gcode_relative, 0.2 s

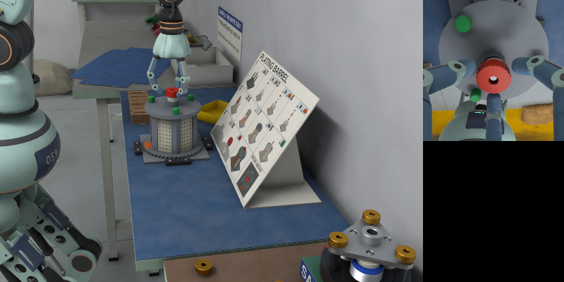R 383 56 171, 1 1 -100, -26 -97 -1, 46, tips 0 -31 146, 27 15 146, -26 16 147. Base. Camera 585 -1061 556, -8 90 -43, 99 10 3

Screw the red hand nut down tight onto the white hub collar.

G91 G1 X0.0 Y0.0 Z0.0 A0.0 B0.1 C23.4 S46.2
